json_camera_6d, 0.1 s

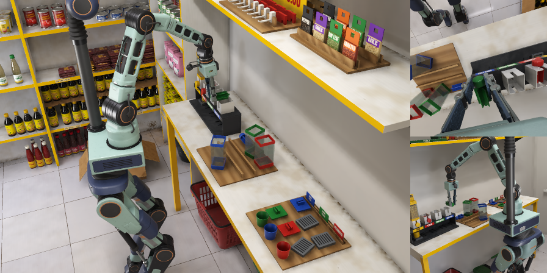R 32 -197 2089, 15 80 58, -34 -51 79, 30. Base. Camera 1226, -3 -83 -56
{"arm": {"position": [0.032, -0.197, 2.089], "rotation": [-0.928, 0.313, -0.201, -0.343, -0.508, 0.790], "gripper": 0.030}, "base": [0.000, 0.000, 0.000]}

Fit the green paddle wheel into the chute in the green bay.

{"arm": {"position": [0.023, -0.227, 2.133], "rotation": [-0.928, 0.316, -0.199, -0.343, -0.512, 0.787], "gripper": 0.024}, "base": [0.000, 0.000, 0.000]}
